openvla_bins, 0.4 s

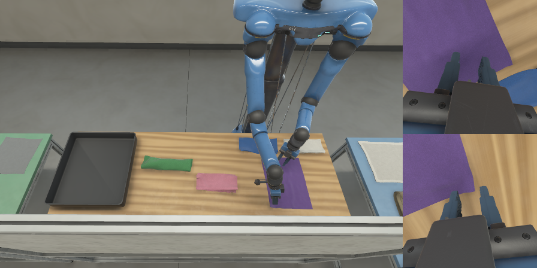R 401 357 1200, 20 76 61, -13 64 -76, 32. L 479 166 1314, -25 73 64, -81 -52 27, 32. Base. Camera 1278, 1 -54 -84

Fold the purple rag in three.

134 114 137 142 127 131 95 164 153 112 136 172 162 95 128 128 128
